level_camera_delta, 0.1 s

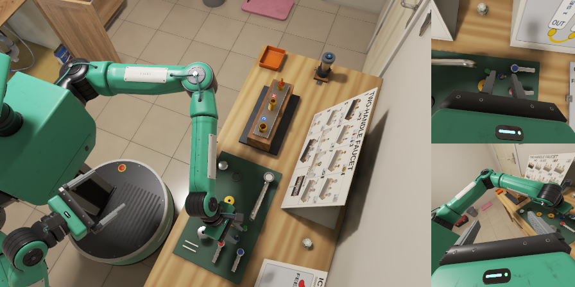R -338 757 247, 61 35 71, 68 23 -69, 110. L -13 1048 187, 44 86 -24, -48 -1 -88, 34. Base. Camera 1937, -7 90 44, 100 7 0

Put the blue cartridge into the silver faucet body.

R500500500500500500500 L501516500500499499500 B500500500
